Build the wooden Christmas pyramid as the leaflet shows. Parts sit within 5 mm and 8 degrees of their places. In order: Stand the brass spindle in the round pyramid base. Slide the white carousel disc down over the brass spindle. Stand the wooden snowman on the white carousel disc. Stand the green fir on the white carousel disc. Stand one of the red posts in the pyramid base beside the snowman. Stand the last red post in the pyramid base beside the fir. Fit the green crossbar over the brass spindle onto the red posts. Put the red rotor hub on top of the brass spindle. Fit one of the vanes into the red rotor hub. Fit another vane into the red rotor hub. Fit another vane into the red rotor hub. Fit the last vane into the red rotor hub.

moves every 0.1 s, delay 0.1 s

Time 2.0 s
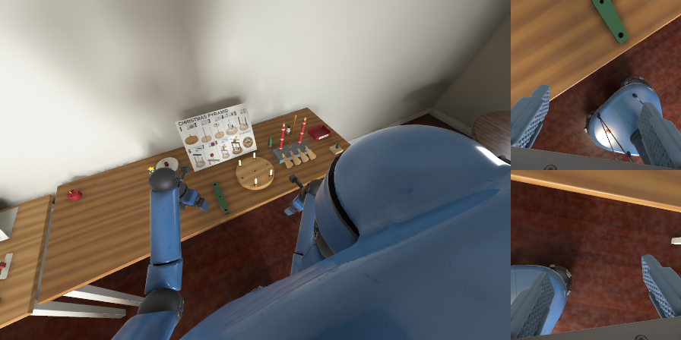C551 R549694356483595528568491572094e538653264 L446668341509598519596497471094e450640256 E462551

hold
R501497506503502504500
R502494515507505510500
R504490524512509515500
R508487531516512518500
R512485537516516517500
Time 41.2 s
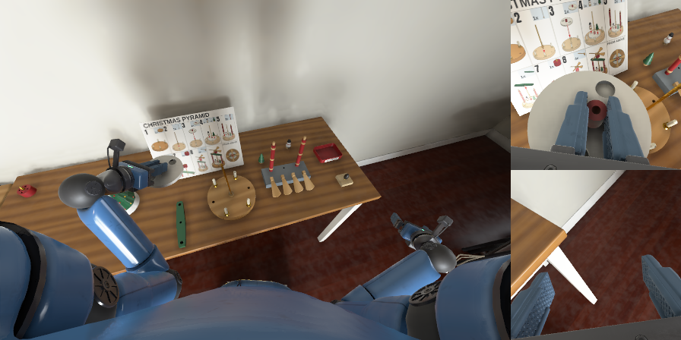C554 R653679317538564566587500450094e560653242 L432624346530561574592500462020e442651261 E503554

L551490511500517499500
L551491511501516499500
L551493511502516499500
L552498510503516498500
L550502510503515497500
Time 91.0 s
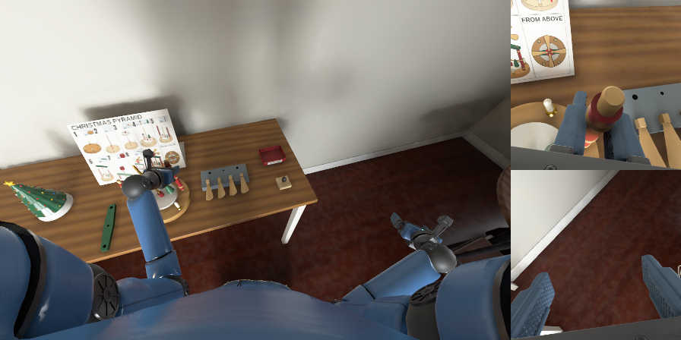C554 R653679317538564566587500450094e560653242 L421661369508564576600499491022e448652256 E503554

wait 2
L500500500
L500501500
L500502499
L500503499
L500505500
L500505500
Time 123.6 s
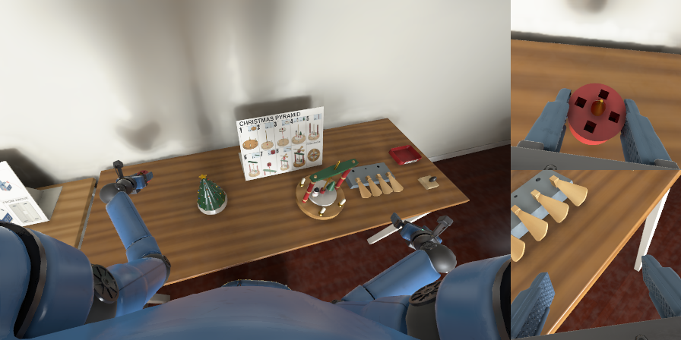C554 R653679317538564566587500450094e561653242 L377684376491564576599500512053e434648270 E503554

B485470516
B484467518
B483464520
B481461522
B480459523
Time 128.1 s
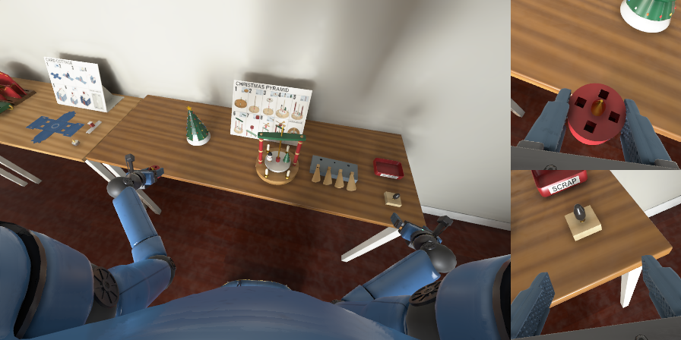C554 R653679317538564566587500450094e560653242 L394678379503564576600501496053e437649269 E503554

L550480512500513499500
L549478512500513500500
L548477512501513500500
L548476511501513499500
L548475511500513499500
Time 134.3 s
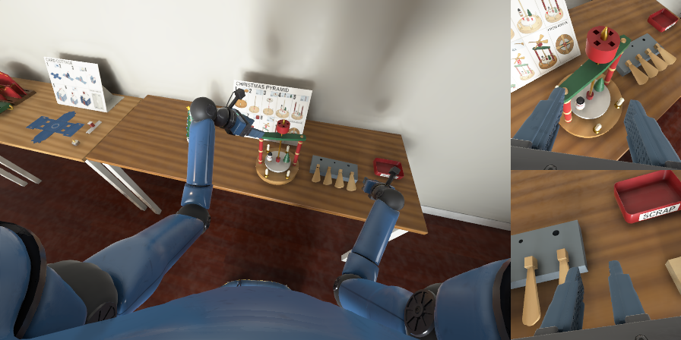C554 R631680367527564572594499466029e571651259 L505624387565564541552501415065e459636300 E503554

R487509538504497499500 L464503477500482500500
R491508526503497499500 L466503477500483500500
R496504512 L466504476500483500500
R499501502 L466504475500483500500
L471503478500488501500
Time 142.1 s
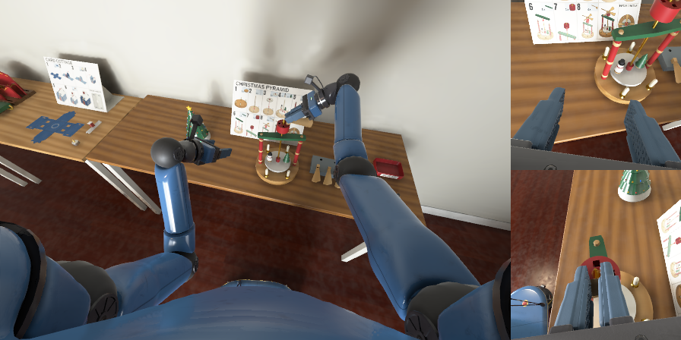C554 R537625403423564506509501600013e571604322 L475627366541564565585500447065e452649275 E503554

hold
hold
hold
R500500499500500500510
hold
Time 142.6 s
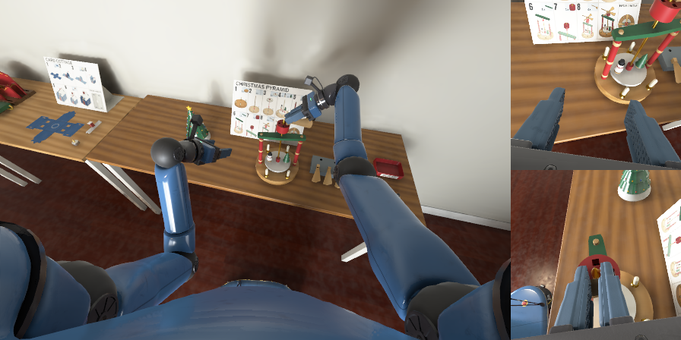C554 R537626403423564506509501600013e571604322 L475627366541564565585500447065e452649275 E503554

hold
hold
R500499500
hold
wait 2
R500489500
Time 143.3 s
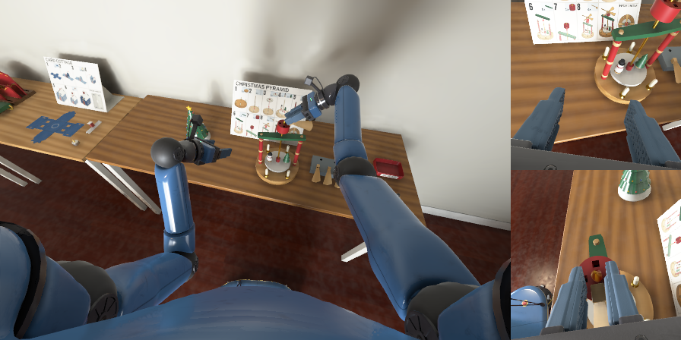C554 R537626403423564506509501600023e571604322 L475627366541564565585500447065e452649275 E503554

R502480499501499499500
R510481495506499497500
R521488490512498495500
R535494485519496492500
R545499482525494489503
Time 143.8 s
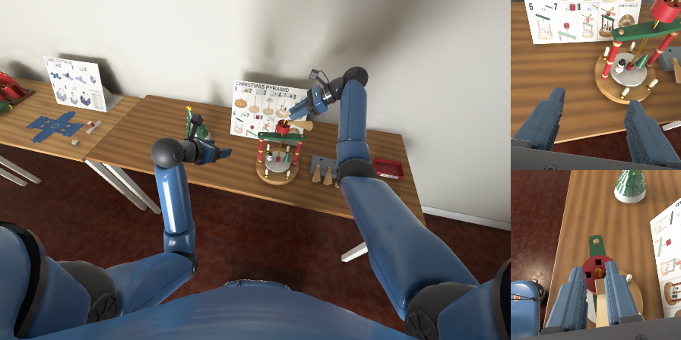C554 R541619401426566511507491599023e573606320 L475627366541564565585500447065e452649275 E503554

R549508482528494486500
R550516484529493483504
R547523486528493481500
R544528489527493479500
R541534491526493477500
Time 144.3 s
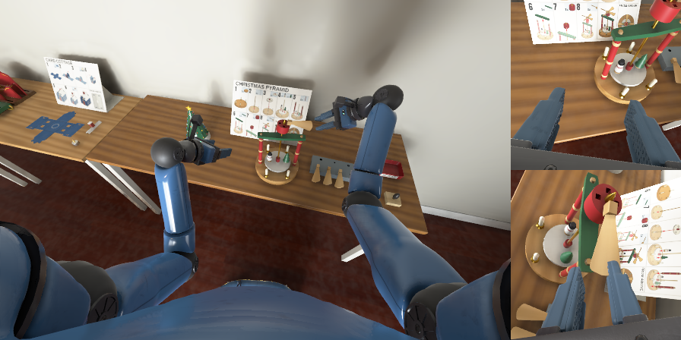C554 R567624392443572540486444581027e580625304 L475627366541564565585500447065e452649275 E503554

R538539493524494475500
R535542495521495473500
R533543497519495471503
R532545498517495470500
R530546499514495468500
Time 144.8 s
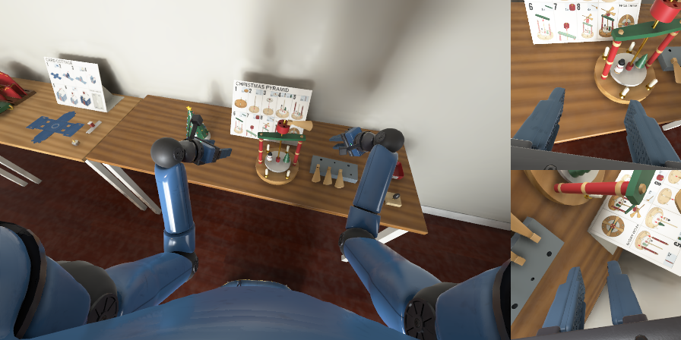C554 R588646389472569567446431549027e577641283 L475627366541564565585500447065e452649275 E503554

R529547500510496467500
R528547500508496466500
R528547501504496465500
R527545501501496466500
R522536501499497473500
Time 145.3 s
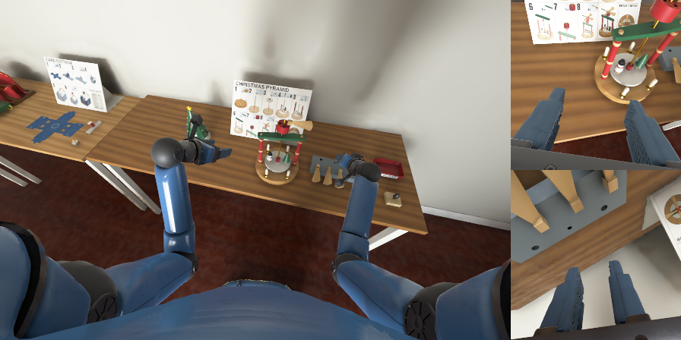C554 R605672388508563578410471532030e571648269 L475627366541564565585500447065e452649275 E503554

R515527501498498481500
R507514501499499490500
hold
hold
hold
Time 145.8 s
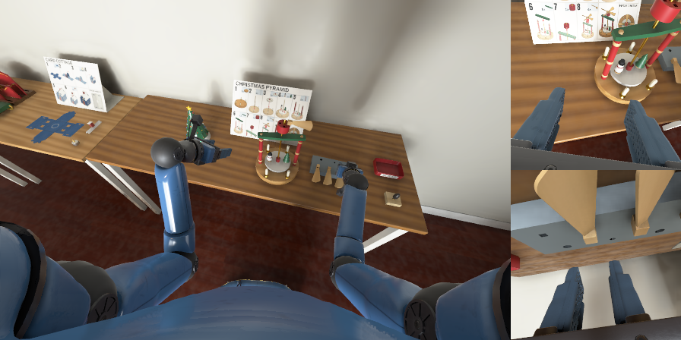C554 R612684388524559577404501529030e570648268 L475627366541564565585500447065e452649275 E503554

R501511503499500501500
R502521506
R502521506
R501515505
R501507502
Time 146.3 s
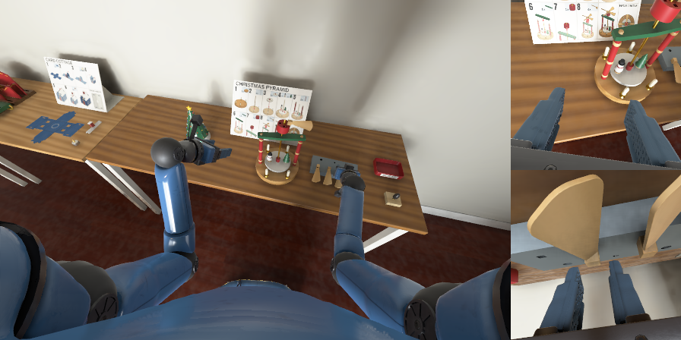C554 R613691391523560577404500529030e571647271 L475627366541564565585500447065e452649275 E503554

R500501500
hold
R500499500500500500470
R500500500
hold
hold
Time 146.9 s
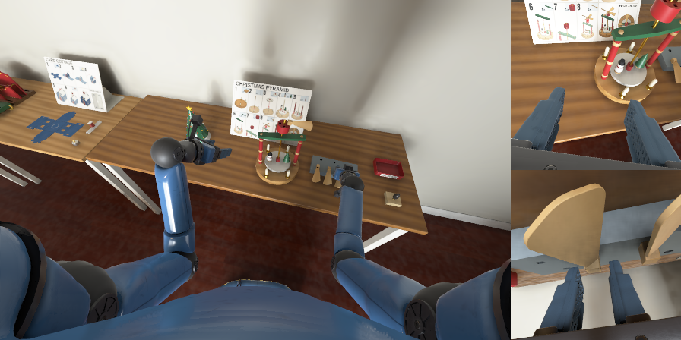C554 R613692391523560577404500529030e571647272 L475627366541564565585500447065e452649275 E503554

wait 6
R500500499
hold
hold
R500489498
R498478498
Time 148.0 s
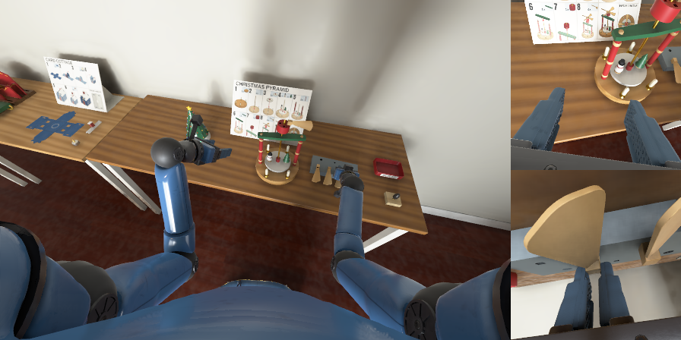C554 R613693391523559577404500529013e571647272 L475627366541564565585500447065e452649275 E503554

R493470498500499501500
R485467497500498501500
R476464496500497501500
R469462494499497501500
R466461492499497501500
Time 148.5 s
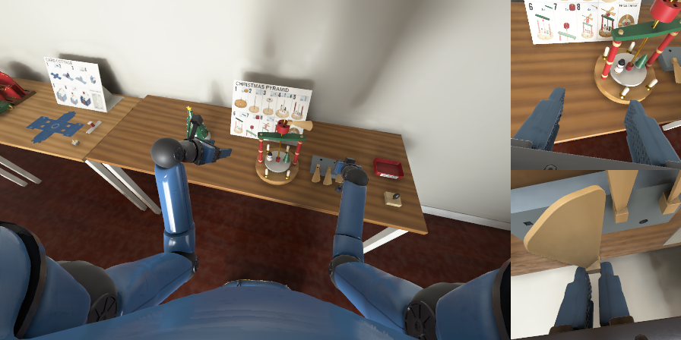C554 R606677390520560577403499526013e569648269 L475627366541564565585500447065e452649275 E503554

R466460492499497502500
R466460493499498502500
R466460494499499502500
R466460496499499502500
R465461498498499502500
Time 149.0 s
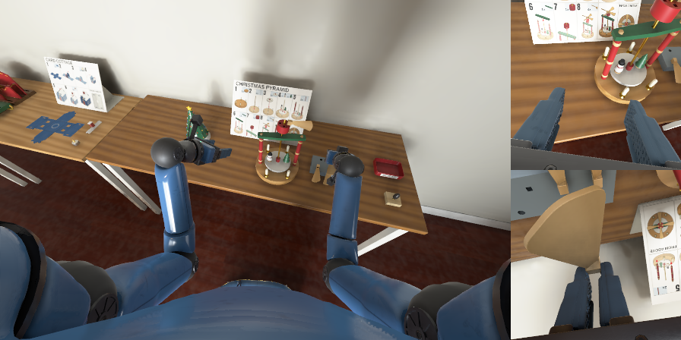C554 R588655385516562577403497522013e565649268 L475627366541564565585500447065e452649275 E503554

R464461501
R463462504499498501500
R461465507499497501500
R460467510499497502500
R459470514499497502500
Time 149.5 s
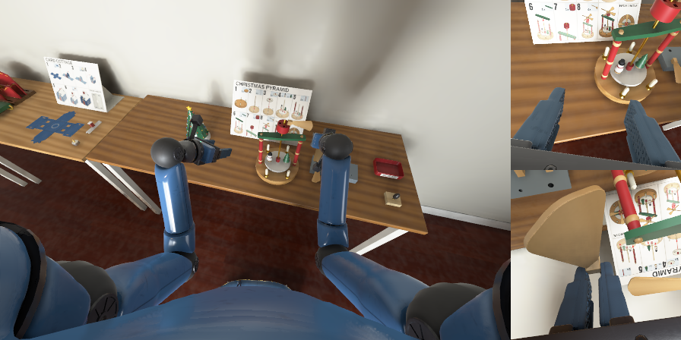C554 R567634386512564576402495520013e560645278 L475627366541564565585500447065e452649275 E503554

R458473517500496501500
R458476520500496501500
R458480522500495501500
R463486520500495501500
R471493517500496501500
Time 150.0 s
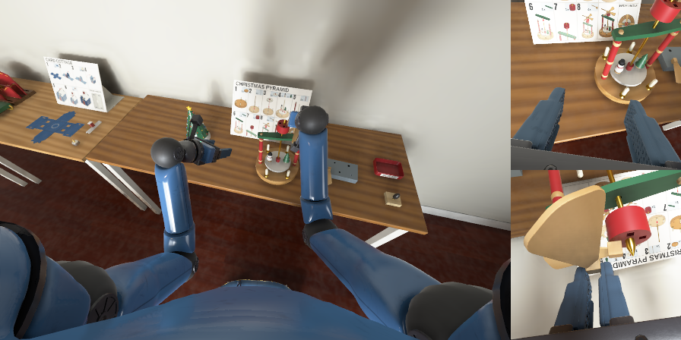C554 R544620396505565576401493513013e551636294 L475627366541564565585500447065e452649275 E503554

R483503510
R493510504500499500500
R499508500
hold
hold
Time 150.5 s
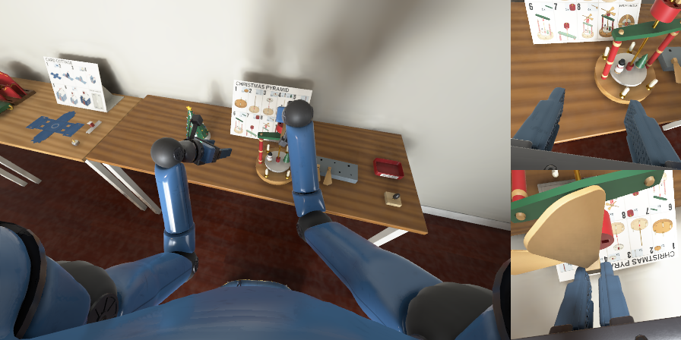C554 R536621401502565576401492509013e548634296 L475627366541564565585500447065e452649275 E503554

hold
hold
R500500500
R500501500
R500503500
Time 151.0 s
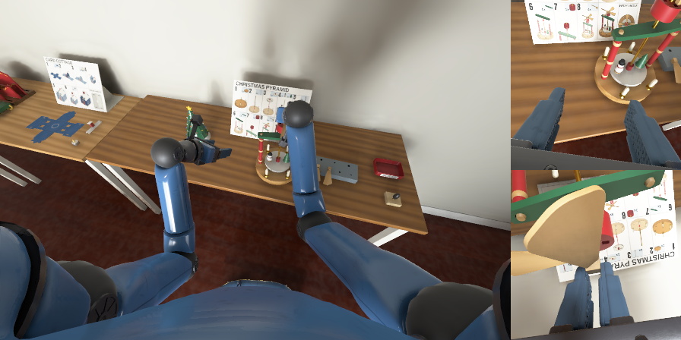C554 R536621401502565576401492509013e548634296 L475627366541564565585500447065e452649275 E503554

R500504500
R500505500
R500505500
R499504500
R499504500
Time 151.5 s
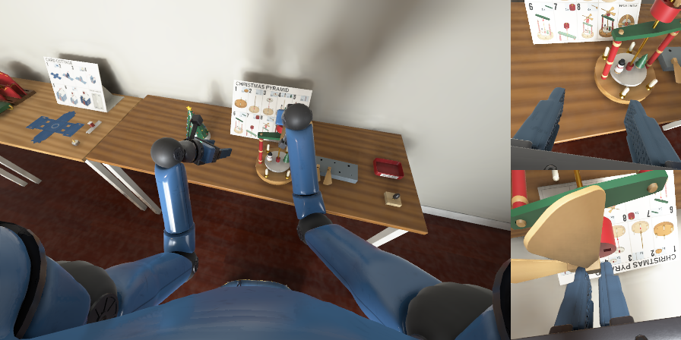C554 R536624401502565576401492509013e548634295 L475627366541564565585500447065e452649275 E503554

R500504500
R500504499
hold
hold
hold
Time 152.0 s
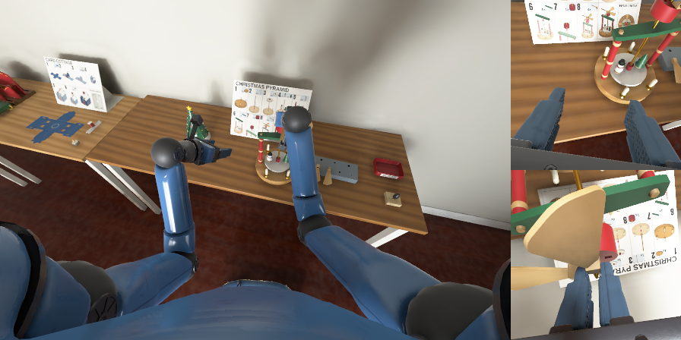C554 R535626401502565576401492509013e548635294 L475627366541564565585500447065e452649275 E503554

R500500500500494499500
R500500500501487498500
R501500500501484498500
R501499501501482498500
R500499501501482498500
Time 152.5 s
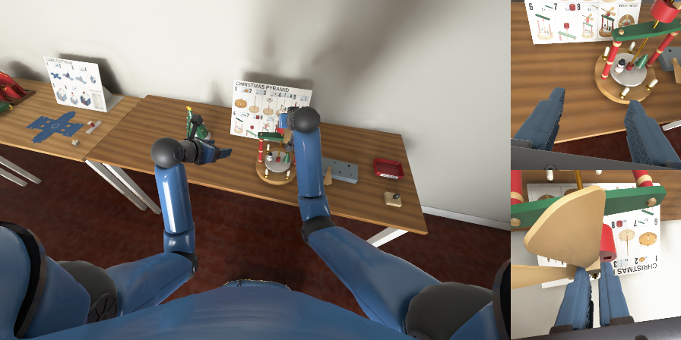C554 R535626401489565575401495490013e551636294 L475627366541564565585500447065e452649275 E503554

R500499500501482497500
R500500500501482497500
R500500500501482498500
R501499500501482499500
R501499500500481500500
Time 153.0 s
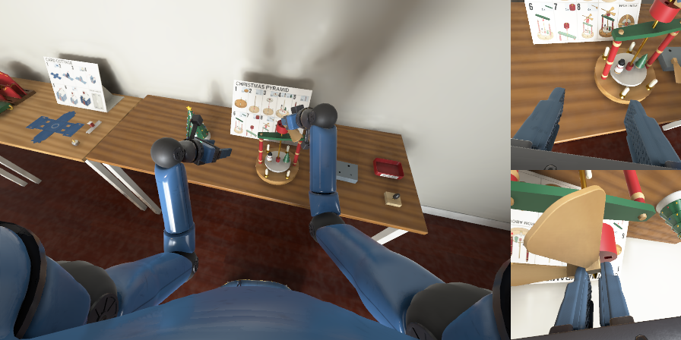C554 R535626401466564569410500456013e557635296 L475627366541564565585500447065e452649275 E503554

R501500500500481500500
R501500501500482500500
R501500501500482500500
R501499500500482500500
R501499500500482500500
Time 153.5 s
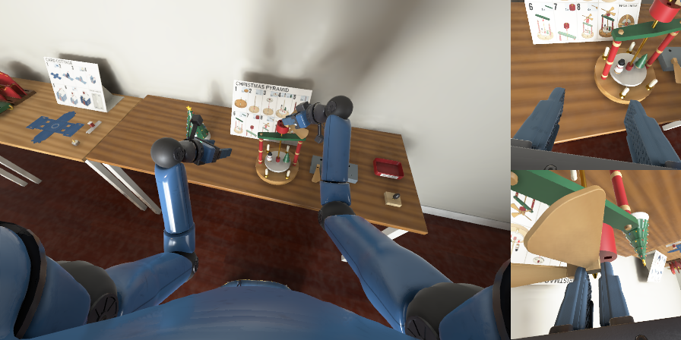C554 R536626402444564553431500427013e563630302 L475627366541564565585500447065e452649275 E503554

R501500501500482500500
R501500501500482500500
R501499501500482500500
R501499501500482500500
R500500501500482499500
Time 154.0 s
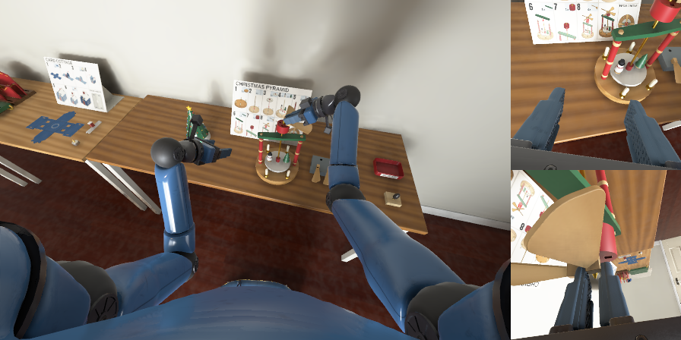C554 R536626402429564530461500408013e568621311 L475627366541564565585500447065e452649275 E503554

R500500501500482499500
R501499501500482500500
R501499501500485500500
R500500501500488500500
R500500500500493500500
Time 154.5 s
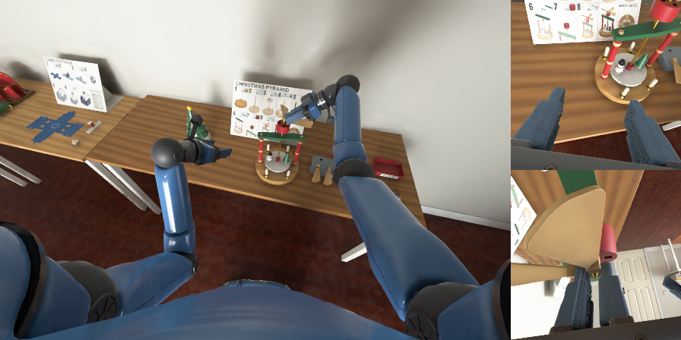C554 R537626403424564508489500401013e571605321 L475627366541564565585500447065e452649275 E503554

R500499499
hold
hold
hold
R500500500500500500510
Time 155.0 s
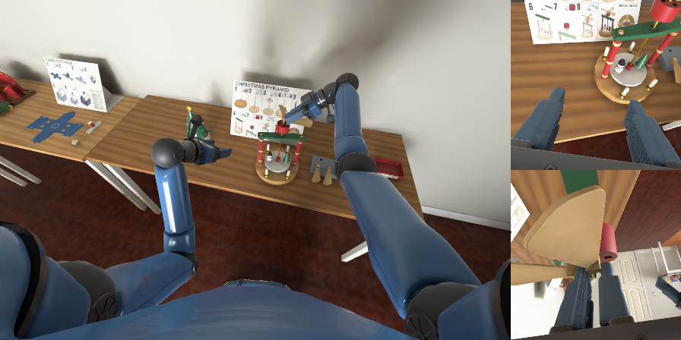C554 R537626403423564503496500400013e571601323 L475627366541564565585500447065e452649275 E503554

hold
hold
hold
hold
hold
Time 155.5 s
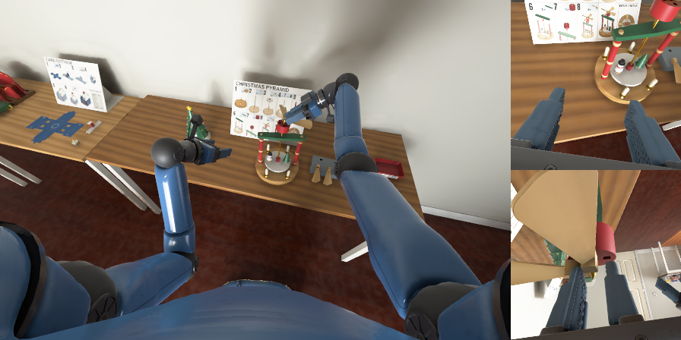C554 R537626403423564503496500400023e571601323 L475627366541564565585500447065e452649275 E503554

R500489500
R502480499
R509480497500503500500
R518486494500506501500
R532491491500512501500
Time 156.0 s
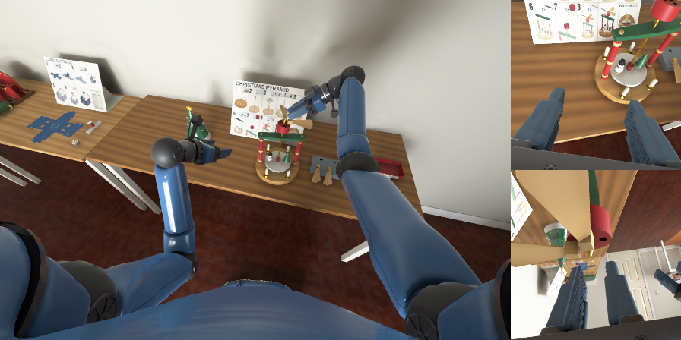C554 R540619402423564506492500400023e572601323 L475627366541564565585500447065e452649275 E503554

R543495488500517502503
R548504487501523502500
R547513487501527501504
R543521489500530501500
R539528491500531501500
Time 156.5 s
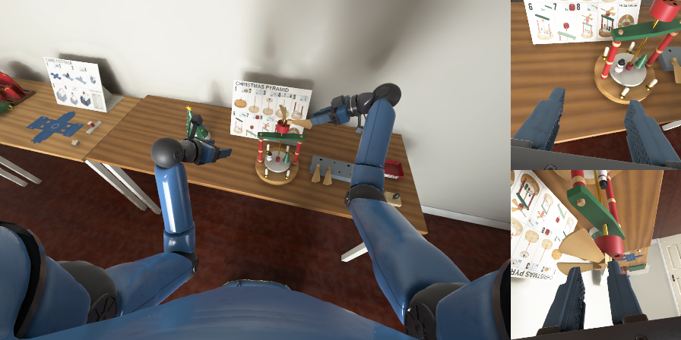C554 R563621396431562537453500412027e581619309 L475627366541564565585500447065e452649275 E503554

R535534493500531500500
R532538494500531500500
R529542495500532500500
R527545496500532500503
R525547497501530499500
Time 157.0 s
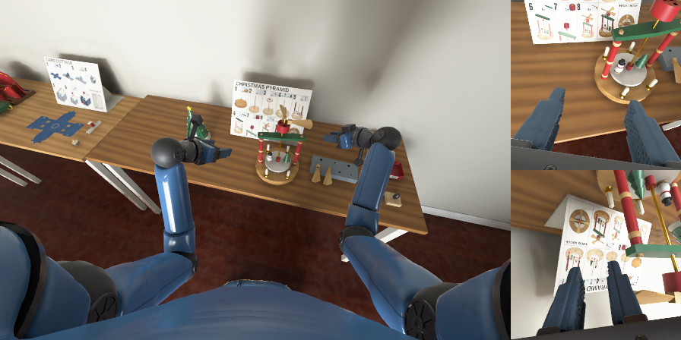C554 R582642393464562570411499455027e578639287 L475627366541564565585500447065e452649275 E503554

R523548498501529499500
R521549499501529500500
R520550499501528500500
R518550500501525499500
R516548501501522499500
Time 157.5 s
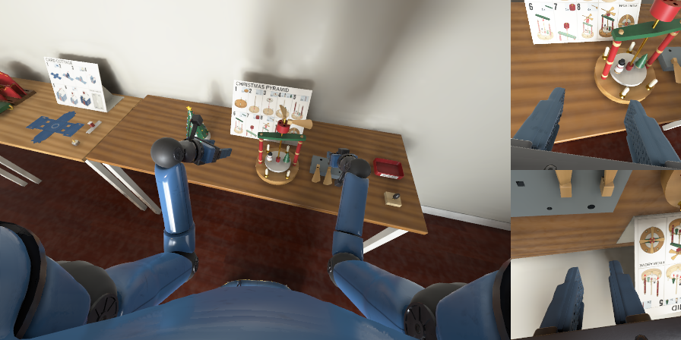C554 R593666392502561580400500503030e569648270 L475627366541564565585500447065e452649275 E503554

R512539502501516500500
R507528503501510500500
R503514502
R500504501
hold
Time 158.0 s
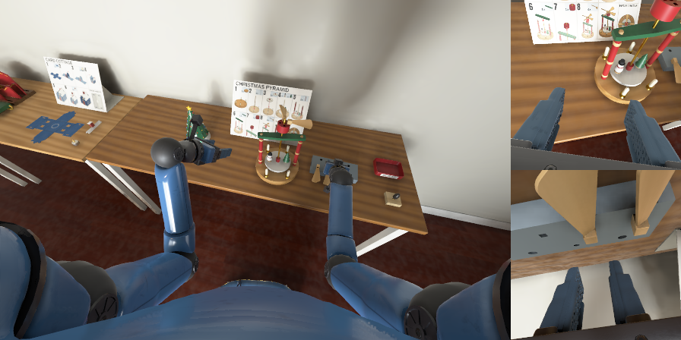C554 R599684392523559578404500528030e567648269 L475627366541564565585500447065e452649275 E503554

hold
R500511502
R501522505500501500500
R502521505
R502514504
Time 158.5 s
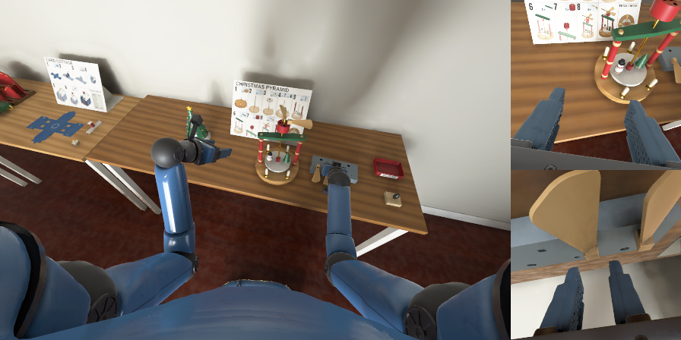C554 R599690394524559577404500529030e567648271 L475627366541564565585500447065e452649275 E503554

R501507502
hold
hold
R500500499499500500470
R500500500
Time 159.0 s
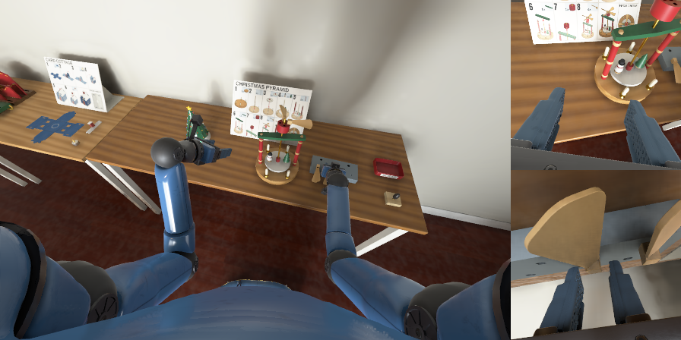C554 R599693395524559577404500529030e567647272 L475627366541564565585500447065e452649275 E503554

hold
hold
hold
hold
hold
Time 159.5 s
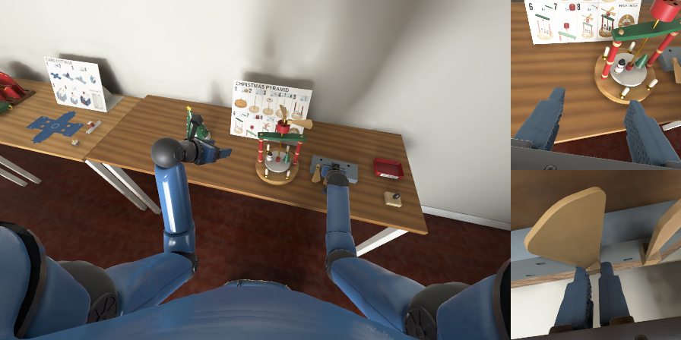C554 R599693395524560577404500529013e567647272 L475627366541564565585500447065e452649275 E503554

hold
R500489499
R498477498
R493469496500498500500
R487464495500497501500
R479459494499495501500
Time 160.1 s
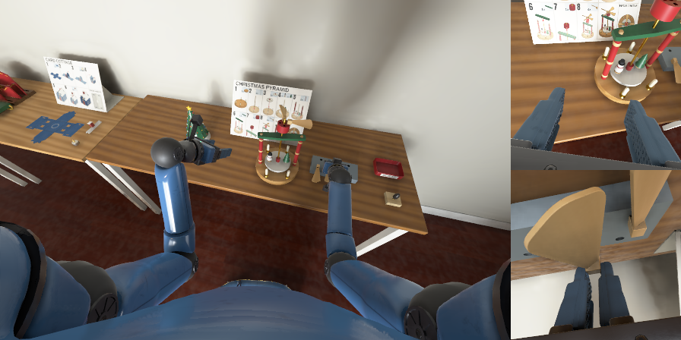C554 R598684394523560577404500528013e567648271 L475627366541564565585500447065e452649275 E503554

R473456493498494501500
R470455493498494501500
R470455493498494502500
R470455494498494502500
R471454495498495502500
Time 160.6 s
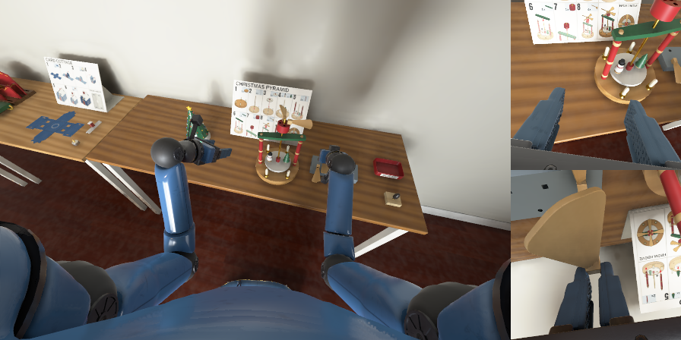C554 R582658390512563577402498517013e564648270 L475627366541564565585500447065e452649275 E503554

R470454497498496502500
R469455499498496502500
R468457503497497502500
R466459507497497502500
R463462511497498502500
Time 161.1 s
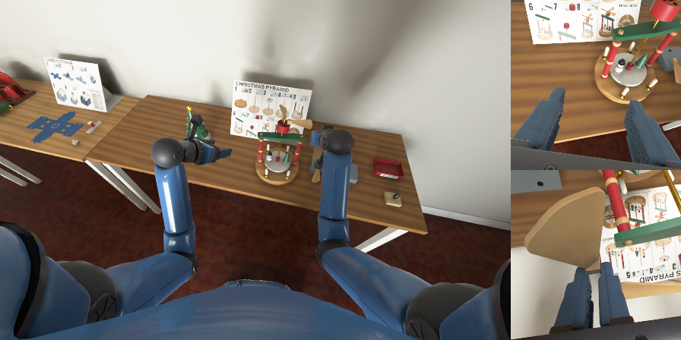C554 R565633389505566575401495510013e561644280 L475627366541564565585500447065e452649275 E503554

R461466515498498502500
R458473520498498501500
R457480522498497501500
R462487520498497501500
R469495516498497501500
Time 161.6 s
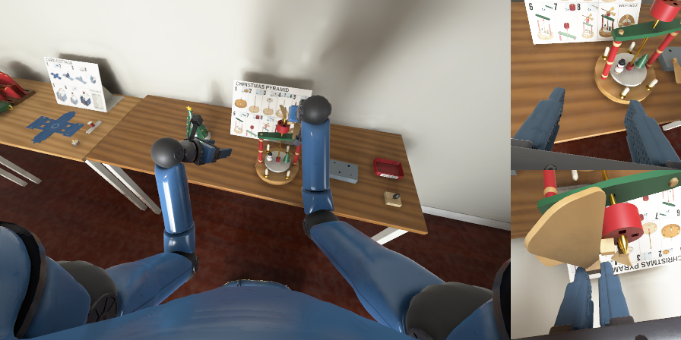C554 R543618399500570572400493506013e553633298 L475627366541564565585500447065e452649275 E503554

R482504509
R493510503
R499508499
R500503499
hold
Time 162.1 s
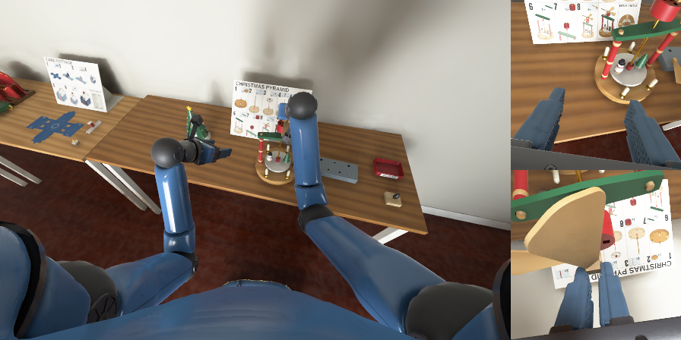C554 R536621402498571571400493504013e549630300 L475627366541564565585500447065e452649275 E503554

hold
hold
R500500500
R499501500
R499503499
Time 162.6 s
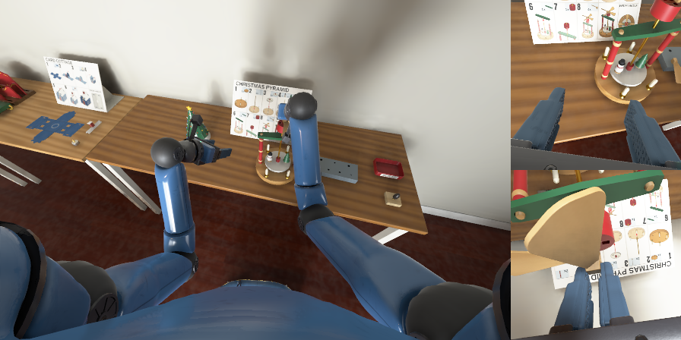C554 R536621402498571571400493504013e549631300 L475627366541564565585500447065e452649275 E503554

R500504499
R500504499
R499505499
R499505500
R500504500
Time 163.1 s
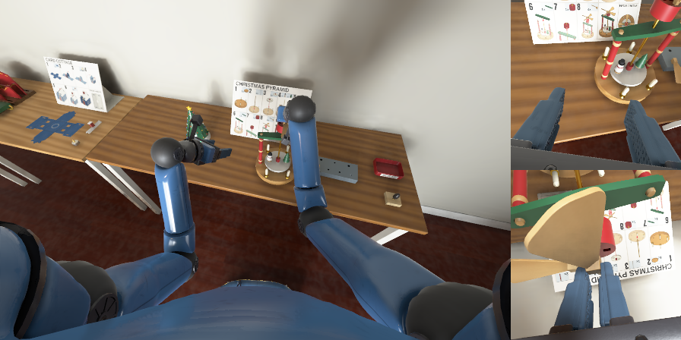C554 R535623402498571571400493504013e549632299 L475627366541564565585500447065e452649275 E503554

R500504499
R500504499
hold
R500501500
hold
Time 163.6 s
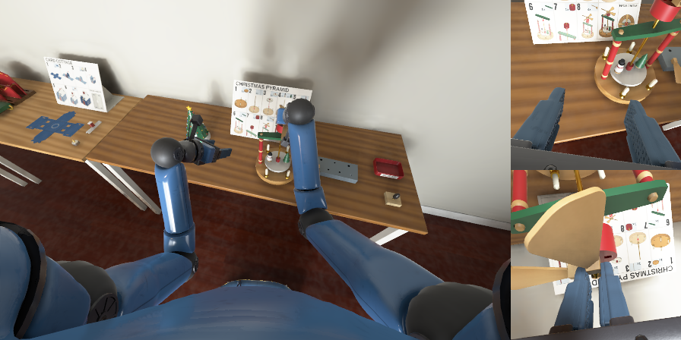C554 R535626402498571571400493504013e549632298 L475627366541564565585500447065e452649275 E503554

hold
R499499499501494500500
R499499499502488499500
R500499499503485498500
R501500499503483498500
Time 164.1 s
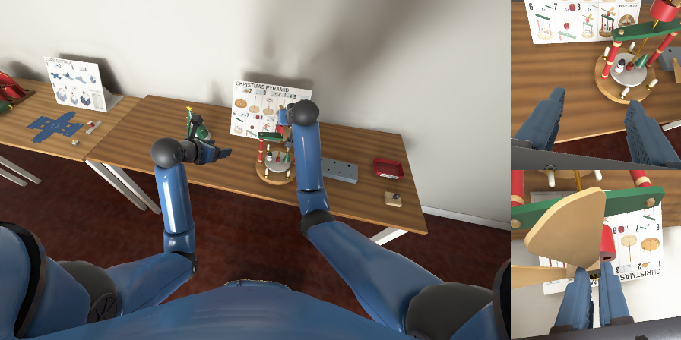C554 R535626402490569571400494492013e551633297 L475627366541564565585500447065e452649275 E503554

R501500498503482498500
R500500498504482498500
R500499499504483499500
R500499499503483499500
R501500500502484500500
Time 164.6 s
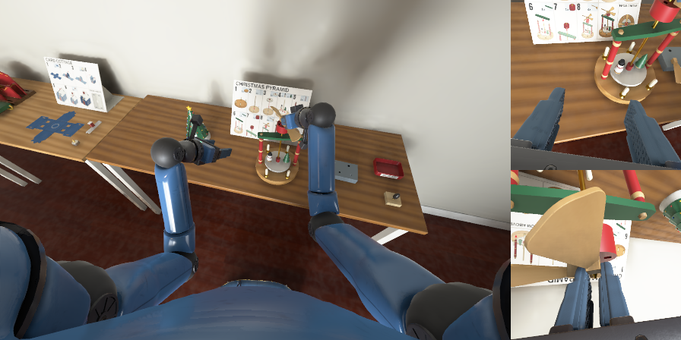C554 R535626401469565569408499460013e556635296 L475627366541564565585500447065e452649275 E503554

R502500500501484500500
R501500500500483500500
R501500501500482500500
R501500501500482500500
R501499501500482500500
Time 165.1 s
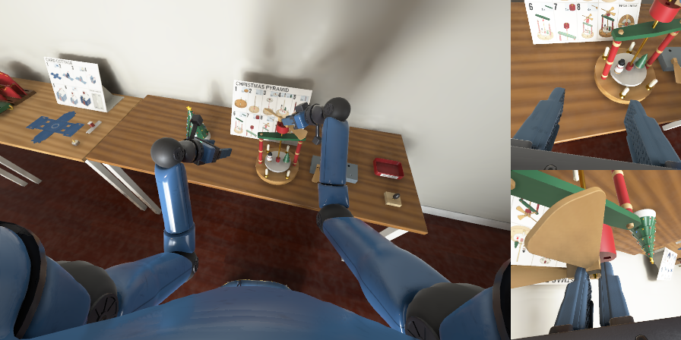C554 R536626402448564556427500432013e562631300 L475627366541564565585500447065e452649275 E503554

R501499501500482500500
R501500500500482500500
R501500500500482500500
R501499501500482500500
R501499501500482500500
